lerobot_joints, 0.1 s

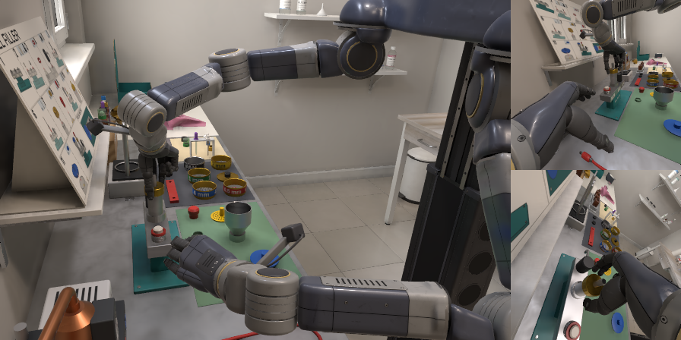R joints 21 79 -93 60 61 -112 144, 548 -240 198, 0 1 -100, -28 -96 0, 57, tips 15 11 124, 24 82 125, 6 83 125, -10 41 63, -22 40 58. L joints 60 37 -84 83 104 -53 -43, 471 46 175, -13 -66 -74, -67 61 -42, 96, tips 15 12 123, 21 -106 124, 4 -106 125, -13 -107 122, -28 -104 102. Torso joints 648. Base. Camera 582 624 619, -28 -87 -40, -96 29 5
{"right_j1.pos": 21.1, "right_j2.pos": 78.6, "right_j3.pos": -93.3, "right_j4.pos": 60.3, "right_j5.pos": 60.8, "right_j6.pos": -111.9, "right_j7.pos": 143.6, "right_grip.pos": 59, "right_thumb_x.pos": 14.8, "right_thumb_y.pos": 10.7, "right_thumb_z.pos": 124.1, "right_index_x.pos": 23.8, "right_index_y.pos": 82.3, "right_index_z.pos": 125.2, "right_middle_x.pos": 6.0, "right_middle_y.pos": 82.5, "right_middle_z.pos": 125.4, "right_ring_x.pos": -9.6, "right_ring_y.pos": 41.2, "right_ring_z.pos": 62.9, "right_little_x.pos": -21.7, "right_little_y.pos": 39.7, "right_little_z.pos": 57.7, "left_j1.pos": 59.7, "left_j2.pos": 37.4, "left_j3.pos": -83.5, "left_j4.pos": 82.8, "left_j5.pos": 103.8, "left_j6.pos": -52.6, "left_j7.pos": -43.3, "left_grip.pos": 100, "left_thumb_x.pos": 15.1, "left_thumb_y.pos": 12.0, "left_thumb_z.pos": 123.1, "left_index_x.pos": 21.1, "left_index_y.pos": -105.7, "left_index_z.pos": 124.2, "left_middle_x.pos": 4.0, "left_middle_y.pos": -106.2, "left_middle_z.pos": 125.3, "left_ring_x.pos": -12.5, "left_ring_y.pos": -106.9, "left_ring_z.pos": 121.5, "left_little_x.pos": -28.1, "left_little_y.pos": -104.4, "left_little_z.pos": 102.2, "t1.pos": 648.4, "forward.pos": 0.0, "left.pos": 0.0, "turn_left.pos": 0.0}

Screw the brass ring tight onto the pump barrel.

{"right_j1.pos": 27.3, "right_j2.pos": 81.2, "right_j3.pos": -99.1, "right_j4.pos": 74.3, "right_j5.pos": 56.2, "right_j6.pos": -103.4, "right_j7.pos": 130.2, "right_grip.pos": 59, "right_thumb_x.pos": 15.0, "right_thumb_y.pos": 9.9, "right_thumb_z.pos": 124.1, "right_index_x.pos": 23.6, "right_index_y.pos": 82.0, "right_index_z.pos": 125.2, "right_middle_x.pos": 5.9, "right_middle_y.pos": 83.4, "right_middle_z.pos": 125.4, "right_ring_x.pos": -9.6, "right_ring_y.pos": 41.1, "right_ring_z.pos": 64.4, "right_little_x.pos": -21.5, "right_little_y.pos": 39.7, "right_little_z.pos": 58.0, "left_j1.pos": 59.7, "left_j2.pos": 37.5, "left_j3.pos": -83.6, "left_j4.pos": 83.0, "left_j5.pos": 103.7, "left_j6.pos": -52.6, "left_j7.pos": -43.2, "left_grip.pos": 100, "left_thumb_x.pos": 15.1, "left_thumb_y.pos": 12.0, "left_thumb_z.pos": 123.1, "left_index_x.pos": 21.1, "left_index_y.pos": -105.6, "left_index_z.pos": 124.2, "left_middle_x.pos": 4.0, "left_middle_y.pos": -106.2, "left_middle_z.pos": 125.3, "left_ring_x.pos": -12.5, "left_ring_y.pos": -106.9, "left_ring_z.pos": 121.5, "left_little_x.pos": -28.1, "left_little_y.pos": -104.4, "left_little_z.pos": 102.2, "t1.pos": 647.6, "forward.pos": 0.0, "left.pos": 0.0, "turn_left.pos": 0.0}
